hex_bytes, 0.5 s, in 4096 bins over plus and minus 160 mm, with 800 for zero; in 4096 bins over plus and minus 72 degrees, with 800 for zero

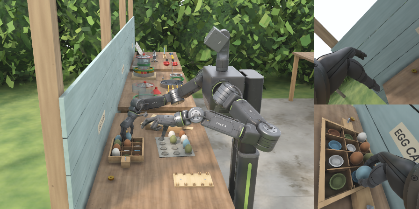R -173 815 1834, 0 100 0, -68 0 -73, 35, tips 13 15 104, 20 63 105, 5 63 105, -9 36 47, -18 35 43. L -16 561 1303, -57 82 4, 82 57 -5, 81, tips 13 11 103, 20 -89 104, 5 -90 105, -8 -34 56, -18 -32 50. Base. Camera 882, 0 32 95, 100 0 0

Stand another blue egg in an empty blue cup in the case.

806802892800800800BF3800800800800800800800800800800800800800800800800800800800800800000800800800800800800800800800800800800800800800800800800
